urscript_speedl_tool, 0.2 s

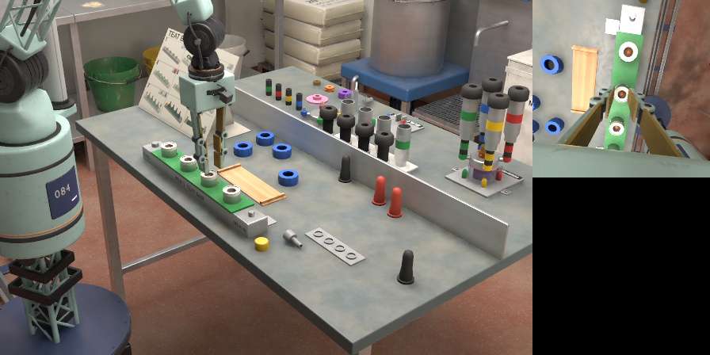R -150 817 1618, 1 100 0, -81 0 -59, 34. Base. Camera 939, 0 47 88, 100 0 0

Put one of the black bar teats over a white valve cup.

speedl(in_tool([0.206, -0.059, -0.058, 0.01, 0.02, 0.17]), a=5)
rq_move(194)
set_base([0.000, 0.000, 0.00])
